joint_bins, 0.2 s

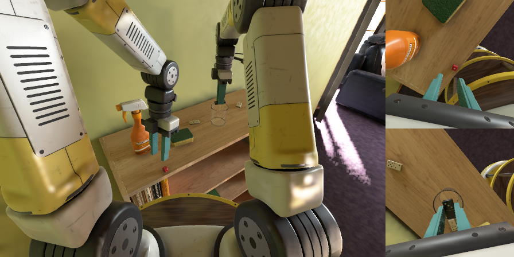R joints -18 35 -21 82 3 65 86, 661 -144 129, 1 0 -100, -100 -6 -1, 23. L joints -14 9 5 132 -16 52 -6, 381 94 87, -12 10 -99, -60 -80 -1, 35. Camera -49 -2 515, 79 -2 -61, -3 -100 0

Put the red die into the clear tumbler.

128 128 128 128 128 128 128 0 126 143 129 133 121 113 128 82
